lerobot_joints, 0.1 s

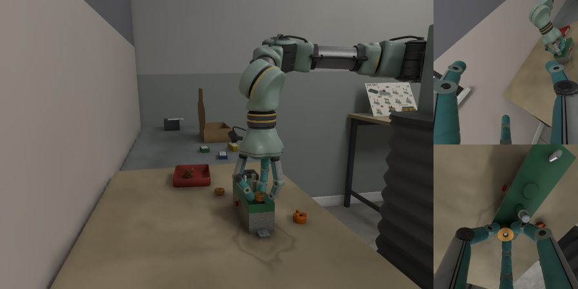R joints 96 22 -107 91 -111 89 44, 524 -89 87, 0 0 -100, -100 5 0, 23, tips 0 -20 146, 18 8 146, -16 11 146. L joints -20 61 41 138 -97 44 -124, 417 309 325, 79 -61 -11, -61 -76 -21, 142, tips 0 82 147, 71 -41 147, -71 -41 147. Torso joints 423. Base. Camera 725 466 337, -18 -96 -23, -98 19 -2
{"right_j1.pos": 96.1, "right_j2.pos": 21.9, "right_j3.pos": -107.5, "right_j4.pos": 90.8, "right_j5.pos": -110.8, "right_j6.pos": 89.1, "right_j7.pos": 43.9, "right_grip.pos": 16, "right_thumb_x.pos": 0.0, "right_thumb_y.pos": -19.9, "right_thumb_z.pos": 146.0, "right_index_x.pos": 17.7, "right_index_y.pos": 8.4, "right_index_z.pos": 146.4, "right_middle_x.pos": -15.9, "right_middle_y.pos": 11.4, "right_middle_z.pos": 146.1, "left_j1.pos": -20.5, "left_j2.pos": 61.2, "left_j3.pos": 41.2, "left_j4.pos": 137.6, "left_j5.pos": -96.6, "left_j6.pos": 44.3, "left_j7.pos": -124.0, "left_grip.pos": 100, "left_thumb_x.pos": 0.0, "left_thumb_y.pos": 82.0, "left_thumb_z.pos": 146.6, "left_index_x.pos": 71.1, "left_index_y.pos": -41.0, "left_index_z.pos": 146.5, "left_middle_x.pos": -71.1, "left_middle_y.pos": -41.0, "left_middle_z.pos": 146.5, "t1.pos": 422.6, "forward.pos": 0.0, "left.pos": 0.0, "turn_left.pos": 0.0}

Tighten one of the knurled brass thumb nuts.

{"right_j1.pos": 95.1, "right_j2.pos": 22.2, "right_j3.pos": -105.8, "right_j4.pos": 90.8, "right_j5.pos": -112.4, "right_j6.pos": 90.9, "right_j7.pos": 60.2, "right_grip.pos": 6, "right_thumb_x.pos": 0.0, "right_thumb_y.pos": 3.6, "right_thumb_z.pos": 131.9, "right_index_x.pos": -14.8, "right_index_y.pos": -7.1, "right_index_z.pos": 123.4, "right_middle_x.pos": 13.1, "right_middle_y.pos": -9.0, "right_middle_z.pos": 123.6, "left_j1.pos": -20.5, "left_j2.pos": 61.1, "left_j3.pos": 41.3, "left_j4.pos": 137.6, "left_j5.pos": -96.6, "left_j6.pos": 44.4, "left_j7.pos": -124.0, "left_grip.pos": 100, "left_thumb_x.pos": 0.0, "left_thumb_y.pos": 82.0, "left_thumb_z.pos": 146.6, "left_index_x.pos": 71.1, "left_index_y.pos": -41.1, "left_index_z.pos": 146.5, "left_middle_x.pos": -71.1, "left_middle_y.pos": -41.1, "left_middle_z.pos": 146.5, "t1.pos": 422.7, "forward.pos": 0.1, "left.pos": 0.1, "turn_left.pos": 0.0}
